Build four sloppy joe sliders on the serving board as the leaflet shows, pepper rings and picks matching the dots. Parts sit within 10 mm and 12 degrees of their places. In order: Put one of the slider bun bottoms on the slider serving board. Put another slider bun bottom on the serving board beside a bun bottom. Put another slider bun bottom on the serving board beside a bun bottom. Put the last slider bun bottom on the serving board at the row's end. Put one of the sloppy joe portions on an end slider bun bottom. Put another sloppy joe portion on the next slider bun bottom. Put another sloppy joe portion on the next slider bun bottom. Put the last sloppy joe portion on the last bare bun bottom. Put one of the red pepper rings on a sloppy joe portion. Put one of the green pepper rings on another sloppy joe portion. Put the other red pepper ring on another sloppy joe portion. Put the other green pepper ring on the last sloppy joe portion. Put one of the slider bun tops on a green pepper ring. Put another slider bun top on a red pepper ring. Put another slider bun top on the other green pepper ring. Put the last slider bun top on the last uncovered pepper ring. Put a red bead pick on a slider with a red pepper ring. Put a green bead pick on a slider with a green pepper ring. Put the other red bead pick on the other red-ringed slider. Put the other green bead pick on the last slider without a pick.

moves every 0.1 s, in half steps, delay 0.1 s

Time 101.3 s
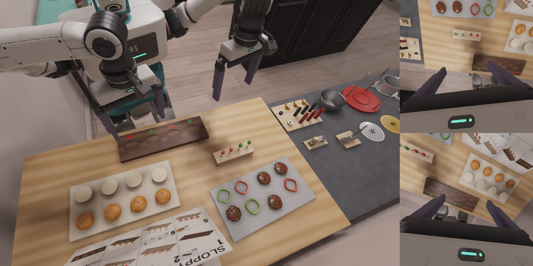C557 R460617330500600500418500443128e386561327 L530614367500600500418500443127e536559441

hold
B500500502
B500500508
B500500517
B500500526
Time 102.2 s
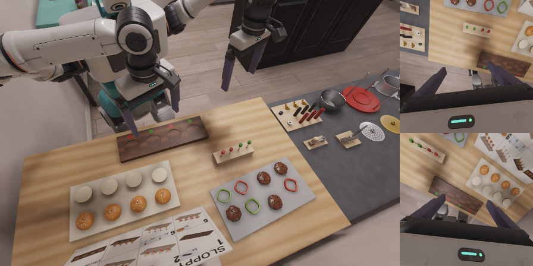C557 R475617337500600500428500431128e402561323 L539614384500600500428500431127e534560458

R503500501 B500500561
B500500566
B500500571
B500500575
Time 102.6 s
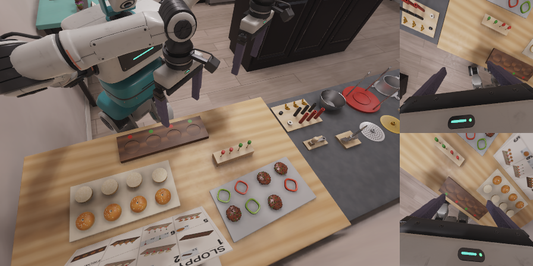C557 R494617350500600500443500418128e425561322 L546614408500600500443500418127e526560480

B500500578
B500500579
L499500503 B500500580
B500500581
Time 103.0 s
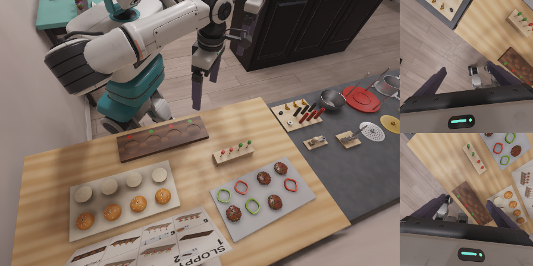C557 R512617370500600500464500407128e452561326 L549614439500600500464500407127e512560504

B500500581
B500500579
B500500576
B500500573
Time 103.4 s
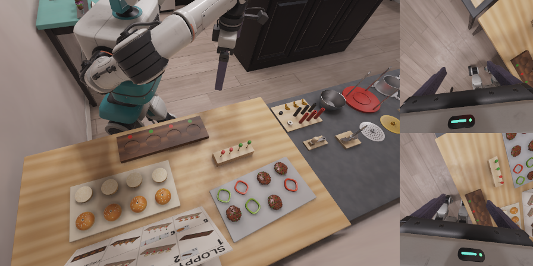C557 R524617393500600500488500401128e477561336 L543614470500600500488500401127e492560524

B500500569
L502500499 B500500564
B500500558
B500500552
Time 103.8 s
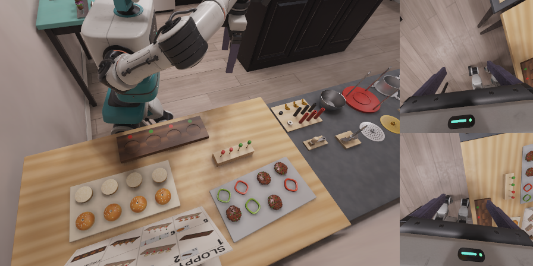C557 R530617415500600500508500400128e495561349 L534614494500600500508500400127e473560536

R499500498 L499500498 B500500545
B500500538
B500500530
L502498499 B500500522
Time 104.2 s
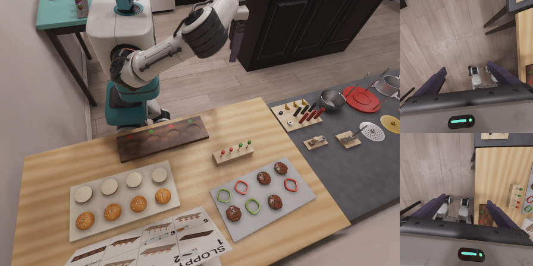C557 R532617428500600500520500402128e505561359 L525614506500600500520500402127e460560541

B500500514
R501500497 L501500497 B501500505
B508500500
B522500499
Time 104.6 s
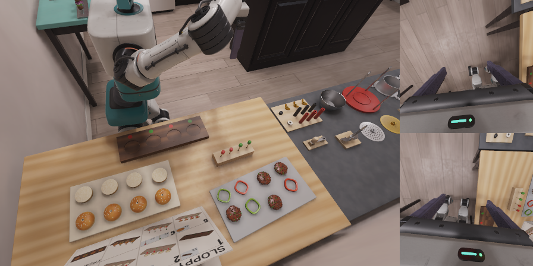C557 R532616430500600500522500403128e508561361 L525614509500600500522500403127e459560542

B537500500
B549500500
B555500500
B556500500
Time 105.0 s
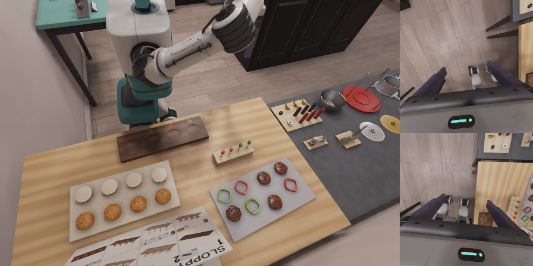C557 R552617435500600500522500403128e527561365 L544614513500600500522500403127e478560547

B552500500
B544500499
B531500499
B516500500
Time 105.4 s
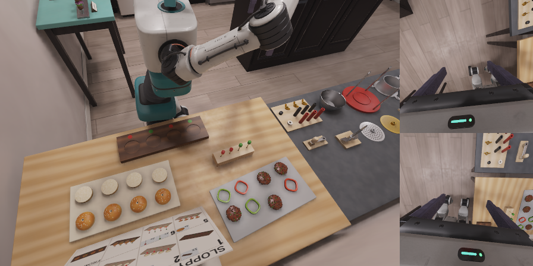C557 R572617439500600500522500402128e546561369 L564614518499600500522500403127e498560551

B503500499
B498500494
B498500487
B500500481
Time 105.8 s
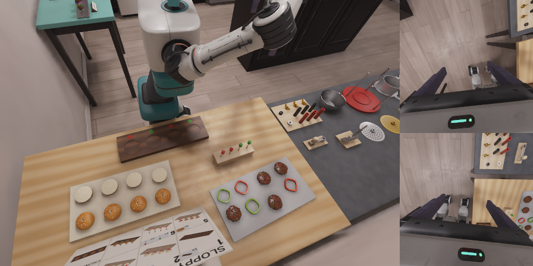C557 R572616437500600500520500402128e545561368 L565614516500600500520500402127e500560550

B501500475
L502500499 B501500469
R499500498 B500500464
R501500497 B500500458
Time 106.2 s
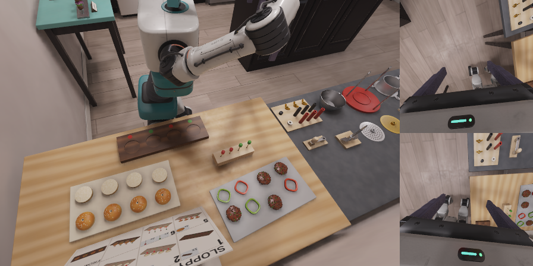C557 R571617427500600500511500401128e538561360 L572614506500600500511500401127e510560546

B501500453
B501500448
L502500499 B500500443
B500500438
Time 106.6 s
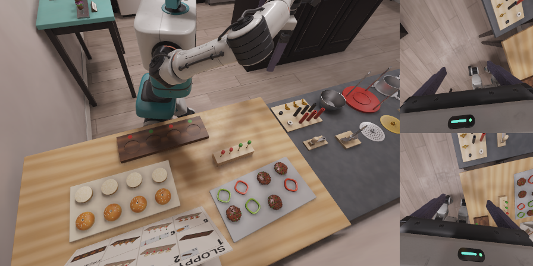C557 R568617410500600500495500400128e524561349 L581614487500600500496500400127e526560537

B500500434
R499500498 B500500431
B500500427
L499500498 B500500424
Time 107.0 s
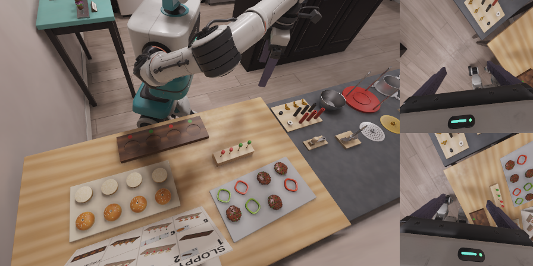C557 R558617388500600500474500403128e503561338 L588614461500600500474500403127e545560521

B500500422
B500500420
B500500419
B500500417
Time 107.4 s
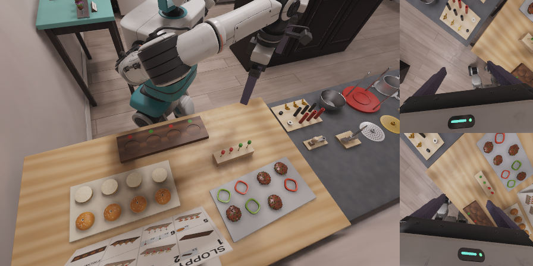C557 R542617366500600500451500413128e476561331 L589614430500600500452500413127e562560498

B500500416
B500500416
B500500417
B500500418
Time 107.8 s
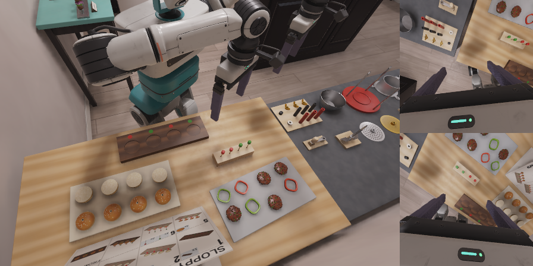C557 R519617348500600500431500428128e447561331 L581614398500600500431500428127e573560471

B500500419
B500500420
B500500422
B500500425
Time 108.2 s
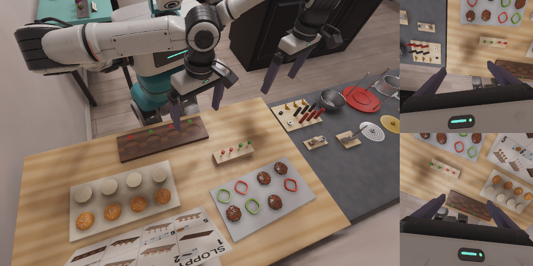C557 R495617337500600500415500447128e420561338 L566614370500600500415500447127e576560443

B500500428
B500500431
B500500435
B500500439
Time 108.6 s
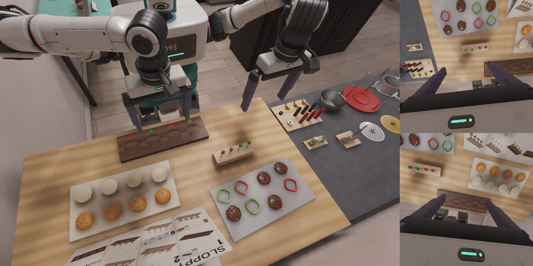C557 R471617333500600500406500466128e399561350 L549614349500600500406500466127e574560419

B500500443
L501500502 B500500448
B500500454
R503500501 B500500459
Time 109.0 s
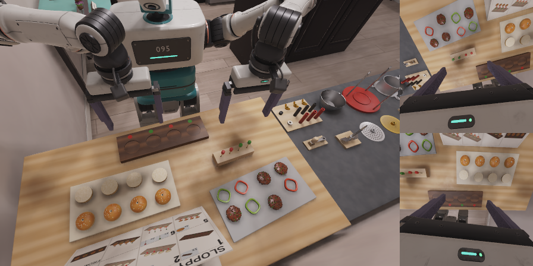C557 R455617333500600500402500481128e388561359 L534614338500600500402500480127e570560405

B500500464
B500500470
B500500476
L503500501 B500500482
